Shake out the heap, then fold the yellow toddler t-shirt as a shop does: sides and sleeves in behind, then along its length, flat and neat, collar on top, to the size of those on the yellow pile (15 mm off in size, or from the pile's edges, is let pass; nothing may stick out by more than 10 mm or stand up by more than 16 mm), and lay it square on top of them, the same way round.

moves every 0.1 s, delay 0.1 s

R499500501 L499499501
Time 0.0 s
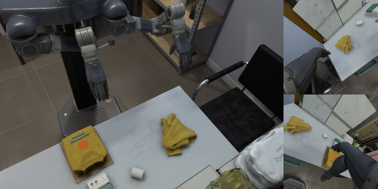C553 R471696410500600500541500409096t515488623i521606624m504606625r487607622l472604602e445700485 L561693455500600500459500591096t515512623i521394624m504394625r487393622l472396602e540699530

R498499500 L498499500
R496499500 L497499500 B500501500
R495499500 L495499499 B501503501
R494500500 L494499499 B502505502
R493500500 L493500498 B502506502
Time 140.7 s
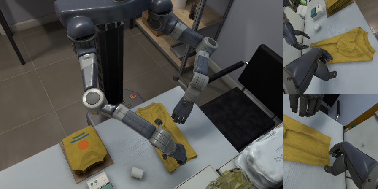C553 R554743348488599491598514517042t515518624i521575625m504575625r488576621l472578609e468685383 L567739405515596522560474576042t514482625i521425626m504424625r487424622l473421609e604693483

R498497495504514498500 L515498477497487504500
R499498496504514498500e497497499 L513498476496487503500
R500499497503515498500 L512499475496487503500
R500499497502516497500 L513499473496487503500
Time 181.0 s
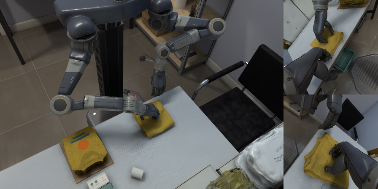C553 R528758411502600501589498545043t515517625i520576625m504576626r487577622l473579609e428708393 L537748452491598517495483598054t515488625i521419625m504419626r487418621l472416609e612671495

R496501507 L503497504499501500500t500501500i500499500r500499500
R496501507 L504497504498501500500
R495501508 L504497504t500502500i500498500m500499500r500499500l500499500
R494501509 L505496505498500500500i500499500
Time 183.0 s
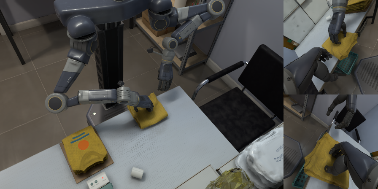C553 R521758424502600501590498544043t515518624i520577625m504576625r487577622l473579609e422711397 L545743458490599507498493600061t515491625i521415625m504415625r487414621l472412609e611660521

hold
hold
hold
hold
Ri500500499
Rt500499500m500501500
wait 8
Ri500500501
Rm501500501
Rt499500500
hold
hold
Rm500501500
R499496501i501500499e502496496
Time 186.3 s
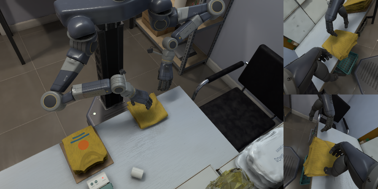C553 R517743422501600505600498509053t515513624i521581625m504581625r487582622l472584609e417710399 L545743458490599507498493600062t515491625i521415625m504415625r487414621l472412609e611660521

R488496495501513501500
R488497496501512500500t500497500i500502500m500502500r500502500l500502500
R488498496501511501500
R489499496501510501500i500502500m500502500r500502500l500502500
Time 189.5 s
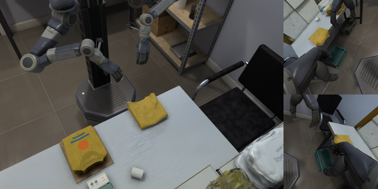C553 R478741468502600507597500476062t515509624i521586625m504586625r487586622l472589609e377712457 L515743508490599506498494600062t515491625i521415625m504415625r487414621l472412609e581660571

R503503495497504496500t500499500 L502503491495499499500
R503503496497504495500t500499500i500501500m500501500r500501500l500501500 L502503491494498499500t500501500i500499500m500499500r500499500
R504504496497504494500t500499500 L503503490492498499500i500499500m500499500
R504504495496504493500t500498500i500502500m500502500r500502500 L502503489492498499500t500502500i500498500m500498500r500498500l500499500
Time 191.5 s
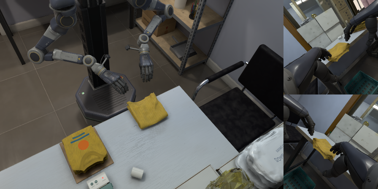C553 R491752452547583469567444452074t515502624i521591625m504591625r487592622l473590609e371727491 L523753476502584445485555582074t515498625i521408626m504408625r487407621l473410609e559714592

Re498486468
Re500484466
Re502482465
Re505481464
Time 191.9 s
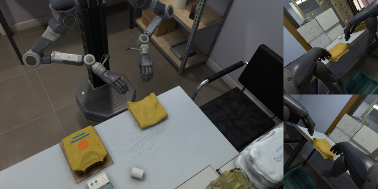C553 R491752452547583469567444452074t515502624i521591625m504591625r487592622l473590609e370721477 L523753475502584445485555582074t515498625i521408626m504408625r487407621l473410609e559714592

Re508479463
R501500499498502498500t500499500i500501500m500501500l500504498e509487474 L500500497498499500500t500502500i500499500m500499500r500499500l499495498
R504503495497504494500 L502503491494498499500e493510497
R506506494496505492500t500499500i500502500m500502500r501501500l499505498 L503505486491498498500i500499500m500498500r500499500e492513494
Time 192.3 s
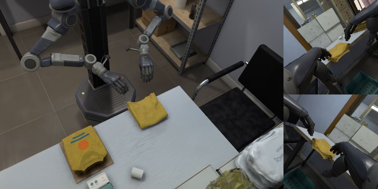C553 R491752451548581467565442451075t515501624i521592625m504592625r487593622l473590609e373713462 L524753474503582443484557581076t515499625i521408626m504408625r487407621l473409609e558714592

R506507494495506492500 L503505485490498499500i500499500m500499500e493513491
R505506494495506493500t500499500m500502500r500502500l499505498 L503505486491498499500t501501500i500499500m500499500r500499500e492513491
R505506493496505494500i500501500 L502505487492498499500l499496499e493512491
R505505495497504494500t500499500 L502504488492498499500i500499500m500499500r500499500e495510490
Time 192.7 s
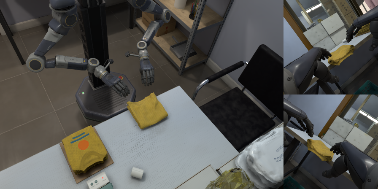C553 R494755448554573457553431450078t515500624i521593625m504594625r488594622l473592608e375721469 L525755467507574433483567572078t515500625i521407626m504407625r487406621l473408608e555720589

R504504496497504494500 L503504489492498499500r500499500
R503504496497504495500t500499500i500501500m500501500r500501500 L502503490493498499500t500501500i500499500m500499500r500499500l500498499
R503504496497504495500 L501503492495498499500
R503502498 L501502494496499499500
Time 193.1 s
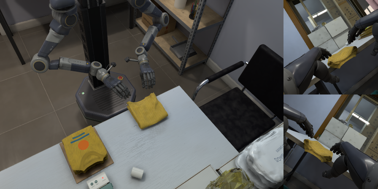C553 R496757445557566451544425451080t515499624i521594625m504595625r487595622l473593608e379726473 L526757462510566425482575564080t515501625i521406626m504406625r487405621l472404607e552724585

R501501500499501499500
hold
hold
R499499500
hold
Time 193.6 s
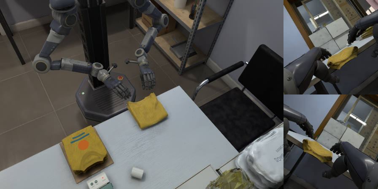C553 R497757445557564449542424451081t515499624i521595625m504595625r487595622l473593608e380728474 L527757461511564424482577562081t515501625i521406626m504405625r487405621l472404606e552726583

hold
R500499500
R500499499
R500499500
hold
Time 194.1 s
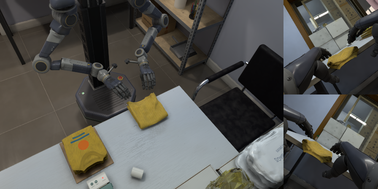C553 R497757444557564449542424451081t515499624i521595625m504595625r487595622l473593608e380727474 L527757461511564424482577562081t515501625i521406626m504405625r487405621l472404606e552726583

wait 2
R499499501 L500499501
Re498504500 Le499506502
Re498509500 Le498510503
Re498511500 Le499512503
R500498500e498512500 Le500512503
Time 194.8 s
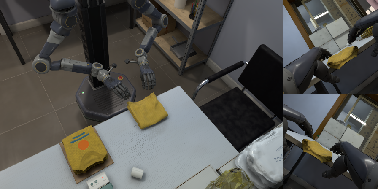C553 R497757444557564449542424451081t515499624i521595625m504595625r487595622l473593608e380729473 L527757461511564424482577562081t515501625i521406626m504405625r487405621l472404606e551728584

Re497514500 L500498500e500514502
Re497516500 Le501516502
Re497518500 Le502517502
Re498518499 Le502518501
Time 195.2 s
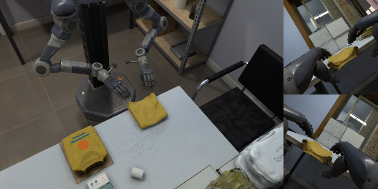C553 R497757444557564449542424451081t515499624i521595625m504595625r487595622l473593608e379735473 L527757460511564424482577562081t515501625i521406626m504405625r487405621l472404606e552734585

Re499518499 Le503518500
Re499519499 Le504517499
Re500519499 Le505517498
Re500519498 L499500501e505517497
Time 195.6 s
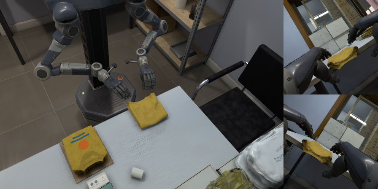C553 R497757444557564449542424451081t515499624i521595625m504595625r487595622l473593608e378744473 L527757460511564424482577562081t515501625i521406626m504405625r487405621l472404606e553742586

Re501519498 Le506516497
R500500501e501517498 Le506514496
Re501515498 Le505512496
Re501512498 Le505510496
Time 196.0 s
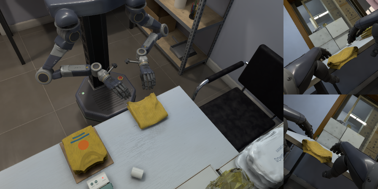C553 R497757444557564449542424451081t515499624i521595625m504595625r487595622l473593608e378752472 L527757461511564424482577562081t515501625i521406626m504405625r487405621l472404606e556748584

Re501509499 Le504507497
R499500501 L500500501
Re500503500 Le501503499
hold
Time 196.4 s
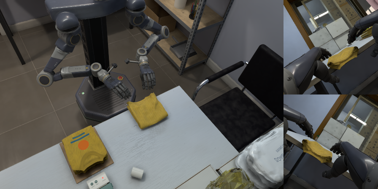C553 R497757444557564449542424451081t515499624i521595625m504595625r487595622l473593608e379756472 L527757461511564424482577562081t515501625i521406626m504405625r487405621l472404606e557751584

R500500500
hold
hold
hold
R499500501498499498500 L500500500498500500500
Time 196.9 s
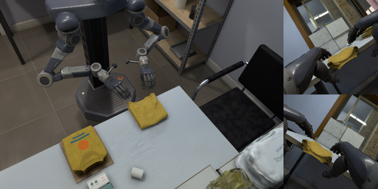C553 R497757444557564449542424451081t515499624i521595625m504595625r487595622l473593608e379757471 L527757461511564424482577562081t515501625i521406626m504405625r487405621l472404606e557752583

R499501501497499497500 L500501501497501500500t500501500i500499500
R499502500497499497500 L500501501496501499500t500497500i500502500m500501500
R499501500496498496500 L501501501495501499500t500499500i499500500m501500500
R498501501495498496500 L501501501495502499500t500497500i500501500m500501500e494502507
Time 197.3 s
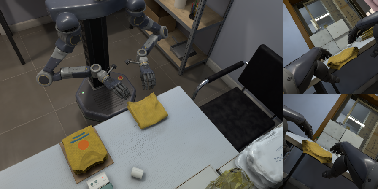C553 R497757444560560448540421454081t515499624i521595625m504595625r487595622l473593608e378756472 L527757461511561421484579559080t515501625i521406626m504406625r487405621l472404606e555753585

R498502501495498496500m500499500r500499500 L500502502494502499500t500501500i500499500l500501501e498499505
R499502500494498495500 L500502502493502499500m499500500
R499502500494498495500t500501500i500499500 L501502501493502499500r500501500l500501500e501497502
R499502501494497494500 L501502500493502498500i500501500
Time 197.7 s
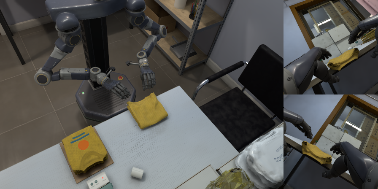C553 R497758444566551445535414462080t515499624i521595625m504594625r487595622l473593608e375755473 L527758461509553416486585552079t515500625i521406626m504406625r487405621l472405607e553753588

R499502500493497494500 L500502501493502498500t500501500i500499500m501500500
R499503500493498494500 L501502501492503499500t500497500i500501500m501501500e505497497
R499503500493497494500l499502499 L501502500492503499500t500499500l499497499
R499502499493497493500e503499494 L500502500491503498500t500496500i500502500m500501500
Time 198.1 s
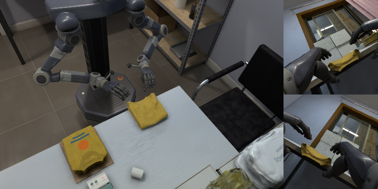C553 R497758444572540443529408472079t515500624i521594625m504594625r487594622l473593608e375753471 L528759461507543410490590542080t515501625i521405626m504406625r487406621l473408608e555751588

R499502499492497493500t500501500m500499500r500499500 L500501500491503498500t500500499
R500502499492497493500 L501502500491503498500t500498500i500501500m500501500
R500502498492497493500t500501500i500498500l500503499 L501502499491503498500t500501500i500499500r500501500l500501500
R500503499492497493500i500499500 L501502499491503498500i500500499l500501500
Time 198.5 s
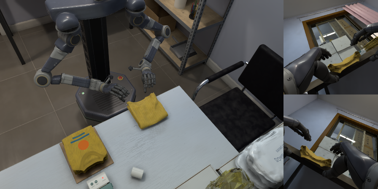C553 R497759443578525443520403485078t515501624i521594625m504593625r487594622l473592608e377752467 L528759460504530405495595530076t515498624i521407626m504407625r487406621l472405607e560749583

R500503499492497493500 L501502499491502499500i500501500
R500502498492497493500 L501502499491503499500i500501500l501501501
R500502498492497493500m500499500r500499500 L501502498491503498500l501502501
R501502498493497494500 L502502497492502498500l500501501
